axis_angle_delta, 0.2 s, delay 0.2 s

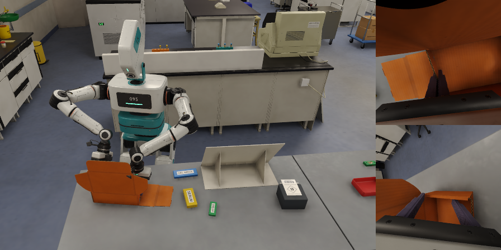R 526 -105 81, 55 -8 -83, -82 16 -56, 89. L 499 110 15, 3 0 -100, 1 -100 0, 3. Base. Camera 1526 519 1164, -83 -12 -55, -15 99 1

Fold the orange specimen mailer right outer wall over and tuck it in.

right position: 0.3 -1.3 -0.8; rotation: -0.89 0.41 0.19 1.3; gripper: 8.9
left position: -0.2 0.5 -1.9; rotation: 0.07 0.97 -0.21 1.4; gripper: 0.0
base: 0.0 0.0 0.0
